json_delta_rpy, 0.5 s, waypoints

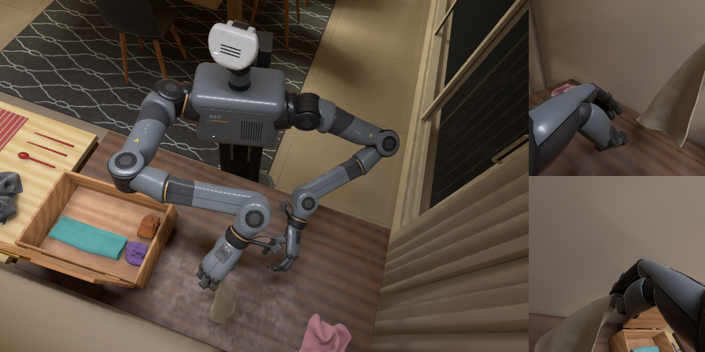R 617 -7 1190, 25 -19 -95, 75 -59 31, 0, tips 16 43 122, 24 55 124, 6 55 124, -13 49 121. L 504 142 1003, 35 -70 -63, -90 -44 -1, 34, tips 16 -22 124, 26 -72 125, 6 -72 125, -15 -73 121. Base. Camera 752 59 2074, -45 4 -89, -6 100 8

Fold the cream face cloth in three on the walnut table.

{"right": {"position": {"x": 9.7, "y": 8.4, "z": 1.4}, "rotation": {"roll": -0.1, "pitch": 0.0, "yaw": -8.9}, "thumb": {"thumb_x": 4.4, "thumb_y": 24.5, "thumb_z": -12.2}, "index": {"index_x": -1.0, "index_y": -18.0, "index_z": -8.0}, "middle": {"middle_x": 0.0, "middle_y": -9.6, "middle_z": -4.2}, "ring": {"ring_x": -0.1, "ring_y": -0.1, "ring_z": 0.0}}, "left": {"position": {"x": 6.4, "y": -43.0, "z": 0.0}, "rotation": {"roll": -4.6, "pitch": -2.1, "yaw": 10.2}, "thumb": {"thumb_x": 0.1, "thumb_y": 0.1, "thumb_z": 0.0}, "index": {"index_x": -0.2, "index_y": -0.1, "index_z": 0.0}, "middle": {"middle_x": 0.0, "middle_y": -0.1, "middle_z": 0.0}, "ring": {"ring_x": 0.2, "ring_y": -0.1, "ring_z": 0.0}}}
